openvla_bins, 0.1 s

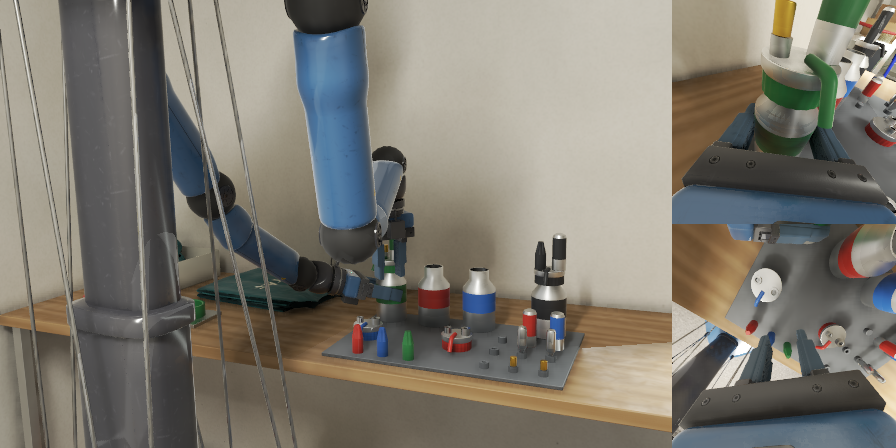R 112 99 1433, 4 98 20, 93 -11 34, 36. L 132 158 1630, 95 20 23, 21 14 -97, 71. Base. Camera 1338, -3 -99 -16

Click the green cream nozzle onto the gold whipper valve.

134 142 115 126 128 128 97 128 128 128 128 128 128 163 128 128 128
